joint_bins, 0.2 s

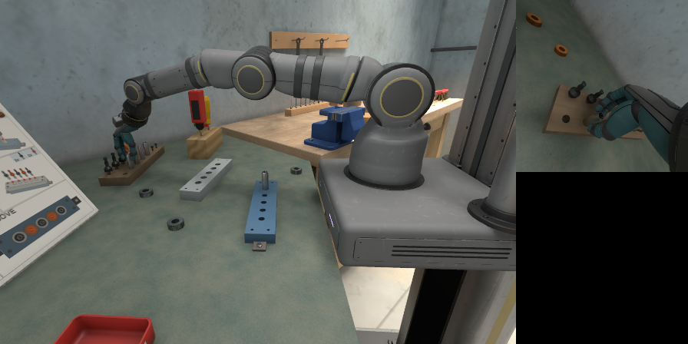R joints 10 73 -15 30 7 42 13, 714 -172 924, 0 0 -100, 90 -44 0, 23, tips 13 22 104, 20 57 105, 5 57 105. Torso joints 579. Base. Camera 262 509 1167, 10 -91 -39, -100 -9 -4

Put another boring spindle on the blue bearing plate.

128 128 128 128 128 128 128 44 128 130 128 128 126 128 128 126 128 128 128 128 128
